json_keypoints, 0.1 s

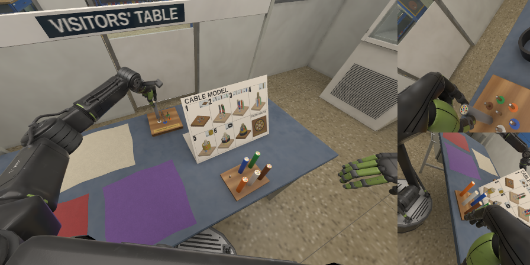R 280 -452 1001, 0 0 -100, 9 100 0, 96, tips 15 -12 123, 21 106 124, 4 106 125, -13 107 122, -28 104 102. L 676 289 927, 0 0 -100, -100 0 0, 8, tips 17 -30 124, 16 -62 126, 6 -45 62, -10 -43 56, -22 -42 50. Base. Head 5 50. Camera 99 5 1405, 64 6 -77, 9 -100 0
{"right": {"points": [279.8, -452.7, 1121.4, 274.3, -510.0, 1001.2, 284.9, -394.5, 1001.6], "thumb": [14.9, -12.0, 123.1], "index": [21.1, 105.7, 124.2], "middle": [4.0, 106.3, 125.3], "ring": [-12.5, 106.7, 121.6], "little": [-28.1, 104.4, 102.2]}, "left": {"points": [675.7, 289.0, 1047.4, 661.5, 289.3, 927.4, 689.7, 289.3, 927.4], "thumb": [17.1, -30.1, 124.2], "index": [16.1, -61.6, 125.7], "middle": [6.5, -45.0, 62.2], "ring": [-10.2, -43.4, 55.7], "little": [-22.0, -41.7, 50.4]}, "base": [0.0, 0.0, 0.000], "head": [0.087, 0.872]}

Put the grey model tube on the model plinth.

{"right": {"points": [279.8, -452.6, 1121.3, 274.5, -510.0, 1001.2, 285.1, -394.5, 1001.5]}, "left": {"points": [675.8, 289.1, 1047.2, 658.5, 289.4, 927.2, 692.7, 289.4, 927.2], "thumb": [16.6, -24.1, 124.2], "index": [16.1, -68.2, 125.6], "middle": [6.5, -44.5, 62.9], "ring": [-10.5, -42.8, 55.9], "little": [-21.5, -41.7, 50.3]}, "base": [-0.1, 0.0, 0.000], "head": [0.086, 0.872]}
